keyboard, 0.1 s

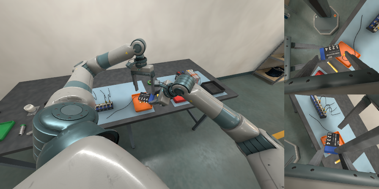R 66 457 409, -38 81 45, 36 -33 88, 60. L 17 423 446, 13 97 -19, -84 21 49, 114. Camera 635, 0 72 70, 100 0 0

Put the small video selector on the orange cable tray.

R> a2 f2 s5 k2 e2 j1 x10 L> w12 i1 e4 j1 x40
